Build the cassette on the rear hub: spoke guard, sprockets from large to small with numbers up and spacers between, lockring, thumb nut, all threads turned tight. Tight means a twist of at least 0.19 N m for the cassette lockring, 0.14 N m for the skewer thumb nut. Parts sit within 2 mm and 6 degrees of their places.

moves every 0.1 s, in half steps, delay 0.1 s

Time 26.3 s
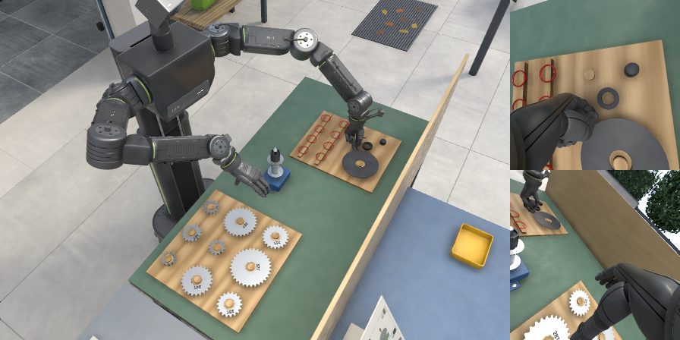C551 R484761448500600500596500472080t513490603i518589604m503590605r489590602l476588586e396688428 L586805523508572431508431428000t518440588i518431605m503432606r492473557l483471551e531722578

R498500501 Lm499491500
L497500490i500499500m499490500
L500498482i500499499m499489499
L500496475m500490499
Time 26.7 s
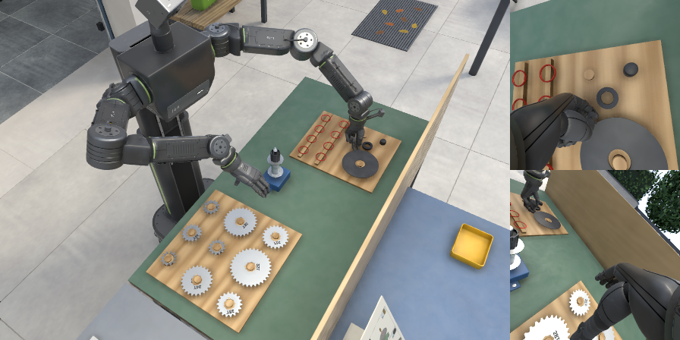C551 R484761448500600500596500472080t513490603i518589604m503590605r489590602l476588586e396688428 L586804522508573432508431428000t518440588i518431606m503428605r492473557l483471551e531722577

L500498470496500500500m500493500
L500500470490500498500m500499501
L500500470485500497500m500502502
L500498475483498498500i500501500m500502502
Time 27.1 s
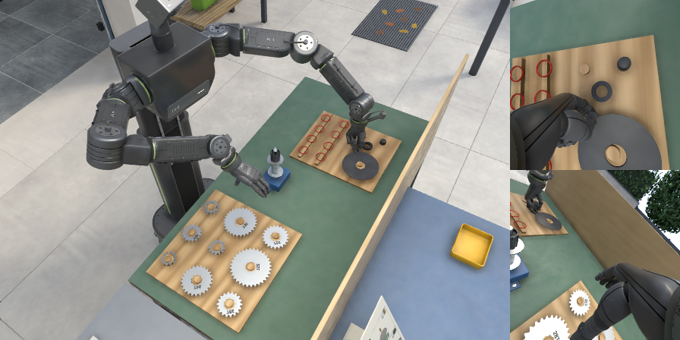C551 R484761448500600500596500472080t513490603i518589604m503590605r489590602l476588586e396688428 L586804518508570429508429430000t518440588i518430605m503427605r492473557l483471551e531723574

L500498479483498498500
L499498485m500500501
L500498491492500498500m500500501
Lm500500501
